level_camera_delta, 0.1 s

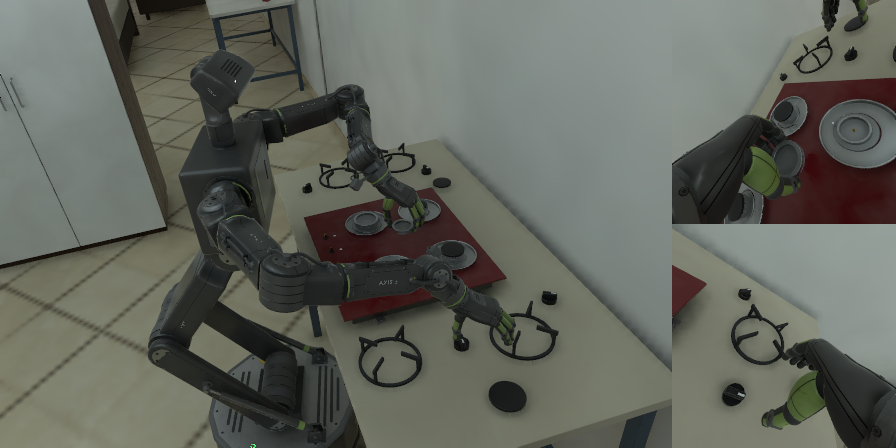R 213 900 854, 0 100 1, 100 0 -1, 86, tips 15 -3 124, 21 97 126, 4 97 125, -13 98 122, -28 98 106. L 85 862 1238, 1 100 1, -92 0 40, 53, tips 15 -12 125, 21 -81 125, 4 -81 126, -13 -74 122, -27 -76 109. Base. Camera 983, -6 56 83, 99 11 0

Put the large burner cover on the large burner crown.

R517509446500501500501t500500500i500500500m500500500r500500500l500500500 L482503445499508500485t501482498i500511499m500507499r500500500l500500500 B500500500
